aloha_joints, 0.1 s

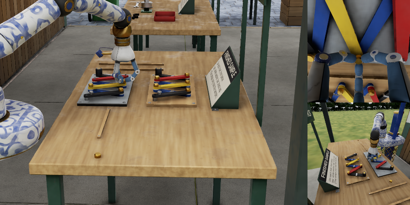R joints -46 58 14 57 -13 66 -6, 440 483 895, 0 0 -100, 45 90 0, 13, tips 0 -15 132, 13 7 132, -12 7 132. Torso joints 538. Base. Camera 637 -1426 1491, -4 94 -34, 100 4 0
[-0.795, 1.020, 0.236, 0.987, -0.223, 1.154, -0.097, 0.09, 0.000, -0.015, 0.132, 0.013, 0.007, 0.132, -0.012, 0.007, 0.132, 0.538, 0.000, 0.000, 0.000]

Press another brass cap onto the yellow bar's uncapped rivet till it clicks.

[-0.796, 1.032, 0.235, 0.981, -0.224, 1.149, -0.098, 0.00, 0.000, 0.005, 0.116, -0.012, -0.008, 0.105, 0.013, -0.006, 0.107, 0.537, 0.000, 0.000, 0.001]
